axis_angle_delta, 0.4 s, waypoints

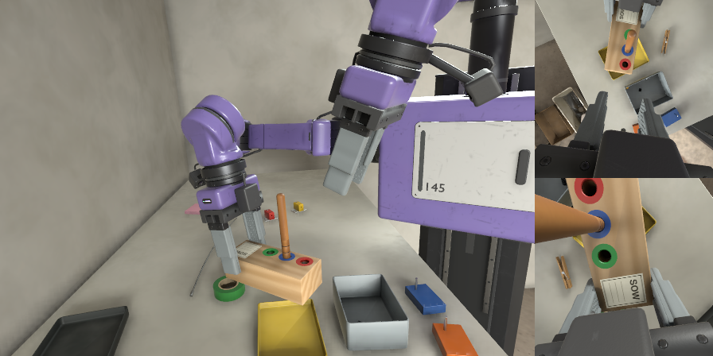R 425 -287 132, 0 18 -98, 100 1 0, 59. L 413 -121 277, 0 -35 -94, -100 1 0, 40. Base. Camera 754 15 378, -77 -58 -26, -58 81 -8

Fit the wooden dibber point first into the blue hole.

right position: -0.4 -0.2 0.2; rotation: 0.07 -0.44 -0.90 0.9; gripper: 4.9
left position: -0.4 -0.2 0.1; rotation: 0.44 -0.90 0.07 0.3
base: 0.5 0.0 0.2
